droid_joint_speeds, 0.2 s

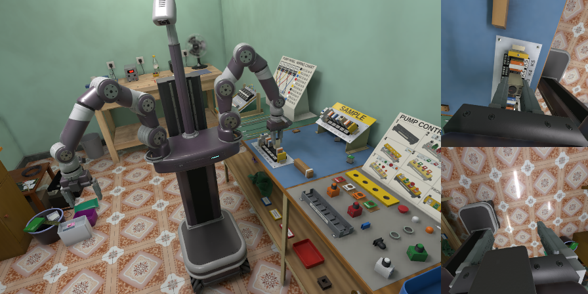R joints 60 3 37 94 0 46 -60, 240 -496 140, 0 0 -100, 0 -100 0, 94. L joints 77 -3 28 129 1 26 102, 114 420 104, 0 0 -100, 0 -100 0, 27. Torso joints 648. Base. Camera 1147 -147 776, -84 21 -51, 30 95 -10

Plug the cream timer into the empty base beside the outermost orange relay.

[0.00, 0.00, 0.00, 0.00, 0.00, 0.00, 0.00, 0.00, 0.00, 0.07, 0.07, -0.02, 0.00, -0.11, -0.01, 1.00, 0.000, 0.000, 0.000, 0.00]
